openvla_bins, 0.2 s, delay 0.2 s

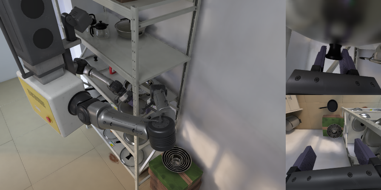R 72 111 1156, -1 75 66, -76 -43 48, 94. L -62 54 1507, 72 64 26, 29 -63 72, 34. Base. Camera 1484, 1 -75 -66

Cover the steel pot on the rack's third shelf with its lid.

128 128 128 128 128 128 255 116 116 110 128 121 122 1 128 128 128
